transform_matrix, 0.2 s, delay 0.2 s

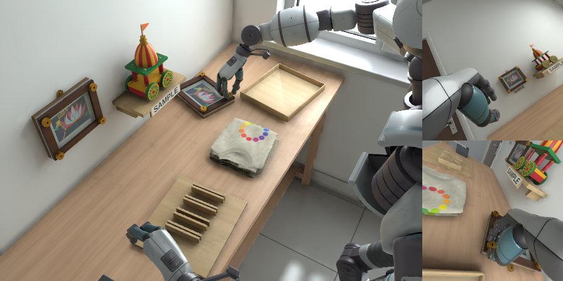R 771 -362 53, -1 -1 -100, 48 87 -1, 16, tips 20 41 153, 34 77 155, 9 76 154. L 533 471 249, 75 -15 -64, -63 13 -77, 24, tips 21 -35 153, 30 -80 155, 6 -80 155. Base. Camera 115 820 1112, 38 -60 -71, -85 -53 -1
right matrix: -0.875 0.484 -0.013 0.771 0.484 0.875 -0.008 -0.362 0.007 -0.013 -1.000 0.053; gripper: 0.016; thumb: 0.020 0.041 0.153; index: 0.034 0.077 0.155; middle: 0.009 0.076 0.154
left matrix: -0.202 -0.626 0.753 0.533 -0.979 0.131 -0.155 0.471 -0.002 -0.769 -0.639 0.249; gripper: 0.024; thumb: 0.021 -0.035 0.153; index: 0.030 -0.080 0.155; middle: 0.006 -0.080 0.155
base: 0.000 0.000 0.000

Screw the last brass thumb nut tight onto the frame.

right matrix: -0.590 0.808 -0.004 0.769 0.808 0.590 0.003 -0.361 0.005 -0.001 -1.000 0.052; gripper: 0.000; thumb: 0.023 0.060 0.146; index: 0.032 0.066 0.152; middle: 0.008 0.068 0.151
left matrix: -0.202 -0.628 0.752 0.534 -0.979 0.130 -0.155 0.472 -0.001 -0.767 -0.641 0.247
